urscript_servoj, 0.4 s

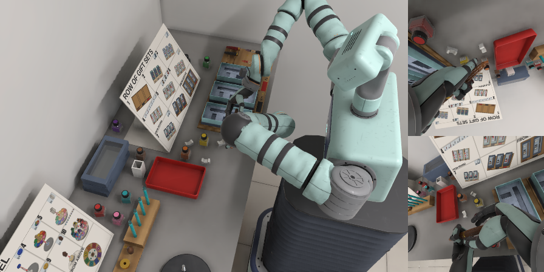R joints 98 81 -109 136 68 -24 153, 394 -108 160, -12 91 -40, 67 -22 -71, 34, tips 12 17 104, 20 62 105, 6 64 105. L joints 107 3 -108 108 92 -143 46, 424 -39 154, 89 39 25, -38 33 86, 0, tips 54 -81 66, 19 -37 48, 5 -37 44. Torso joints 238. Base. Camera 277 723 1142, 16 -59 -79, -97 -26 0
servoj([1.7123, 1.4203, -1.8952, 2.3659, 1.1785, -0.4215, 2.6653]) # right
rq_move(148) # right
set_thumb([0.012, 0.017, 0.104]) # right
set_index([0.020, 0.062, 0.105]) # right
set_middle([0.006, 0.064, 0.105]) # right
servoj([1.8654, 0.0446, -1.8874, 1.8804, 1.6068, -2.4918, 0.8087]) # left
rq_move(255) # left
set_thumb([0.054, -0.081, 0.066]) # left
set_index([0.019, -0.037, 0.048]) # left
set_middle([0.005, -0.037, 0.044]) # left
set_torso([0.238])
set_base([0.000, 0.000, 0.0000])

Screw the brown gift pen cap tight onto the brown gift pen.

servoj([1.5890, 1.4475, -1.8023, 2.3819, 0.9478, -0.3954, 2.6955]) # right
rq_move(145) # right
set_thumb([0.012, 0.016, 0.104]) # right
set_index([0.019, 0.063, 0.105]) # right
set_middle([0.006, 0.062, 0.105]) # right
servoj([1.8042, 0.1222, -1.8128, 1.9251, 1.4883, -2.3816, 0.6208]) # left
set_thumb([0.054, -0.080, 0.067]) # left
set_index([0.019, -0.040, 0.047]) # left
set_middle([0.005, -0.040, 0.043]) # left
set_base([0.000, 0.000, -0.0001])
